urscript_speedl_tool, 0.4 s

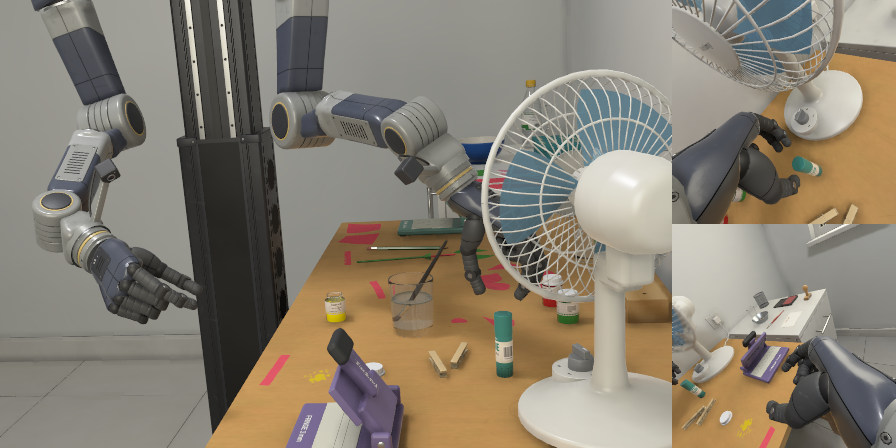R -213 317 1037, 87 50 4, 5 0 -100, 29, tips 15 17 124, 15 77 125, 6 43 74, -10 40 66, -22 39 59. L 189 339 1049, 0 100 0, -90 0 43, 40, tips 14 -19 124, 24 -74 125, 6 -74 125, -10 -40 66, -21 -39 60. Camera 462, -2 22 97, 100 8 0

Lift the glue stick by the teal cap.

speedl(in_tool([0.000, 0.000, 0.000, 0.00, 0.00, 0.00]), a=5) # right
rq_move(179) # right
set_thumb([0.000, 0.000, 0.000]) # right
set_index([0.000, 0.000, 0.000]) # right
set_middle([0.000, 0.000, 0.000]) # right
set_ring([0.000, 0.000, 0.000]) # right
set_little([0.000, 0.000, 0.000]) # right
speedl(in_tool([0.002, -0.003, 0.042, 0.00, 0.00, 0.00]), a=5) # left
rq_move(149) # left
set_thumb([0.000, 0.000, 0.000]) # left
set_index([0.000, 0.000, 0.000]) # left
set_middle([0.000, 0.000, 0.000]) # left
set_ring([0.000, 0.000, 0.000]) # left
set_little([0.000, 0.000, 0.000]) # left
